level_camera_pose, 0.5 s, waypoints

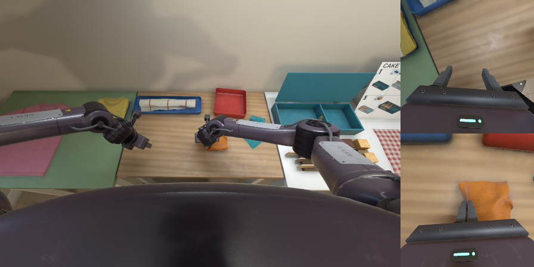R 36 739 365, 4 91 42, 100 -6 4, 3. L -263 634 292, 0 96 26, 90 11 -42, 72. Base. Head 0 62. Camera 756, 0 88 47, 100 0 0
R509685341504591542600494504003 L434659323500596526590511458072 B500500500 E500500

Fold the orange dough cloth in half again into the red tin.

R510679341504591541600493505000
